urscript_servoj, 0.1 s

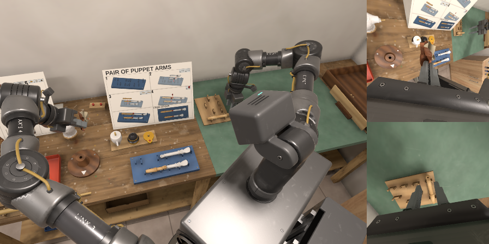R joints 102 73 -120 110 -72 -3 68, 401 -506 100, 0 0 -100, -84 54 0, 32. L joints 106 17 -107 53 -69 51 85, 650 123 311, -12 -57 -81, -75 -48 45, 2. Torso joints 741. Base. Camera 49 292 1047, 38 -47 -80, -73 -68 5
servoj([1.7820, 1.2730, -2.0898, 1.9142, -1.2510, -0.0488, 1.1848]) # right
rq_move(182) # right
servoj([1.8470, 0.2992, -1.8627, 0.9285, -1.2019, 0.8903, 1.4813]) # left
rq_move(251) # left
set_torso([0.741])
set_base([0.000, 0.000, 0.0000])

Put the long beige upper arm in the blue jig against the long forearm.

servoj([1.7228, 1.2216, -2.0934, 1.8931, -1.1936, -0.0698, 1.2122]) # right
servoj([1.8469, 0.2968, -1.8660, 0.9237, -1.2017, 0.8940, 1.4802]) # left
rq_move(255) # left
set_base([0.000, 0.000, -0.0003])
